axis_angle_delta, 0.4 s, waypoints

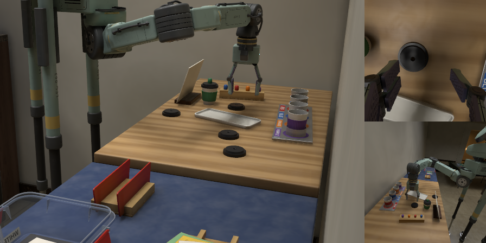R 658 142 69, 1 0 -100, 100 8 1, 73. Base. Camera 917 -1405 445, -28 91 -30, 95 30 3

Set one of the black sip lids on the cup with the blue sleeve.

position: -2.3 0.8 -2.9; rotation: 0.11 0.10 -0.99 4.5
base: 0.0 0.0 0.0
